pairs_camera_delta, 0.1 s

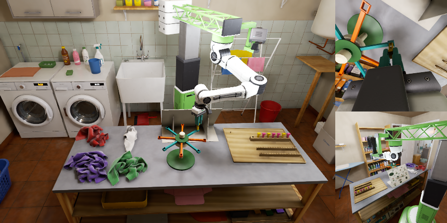R 197 71 1375, -1 83 56, 76 -36 54, 11. Base. Camera 1074, 0 -83 -56

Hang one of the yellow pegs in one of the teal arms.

position x=-1 y=+8 z=+7 grip=-11
